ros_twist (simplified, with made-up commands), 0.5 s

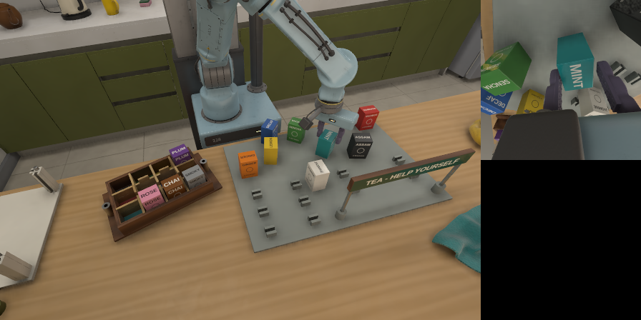R 417 239 75, 1 0 -100, 77 64 0, 44. Base. Camera 899 -95 555, -68 13 -72, 24 97 -6

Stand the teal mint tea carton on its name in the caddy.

twist: {linear: {x: 0.000, y: 0.000, z: 0.016}, angular: {x: 0.00, y: 0.00, z: 0.00}}
gripper: {position: 0.034}
cmd_vel: {linear: {x: 0.000, y: 0.000}, angular: {z: 0.000}}
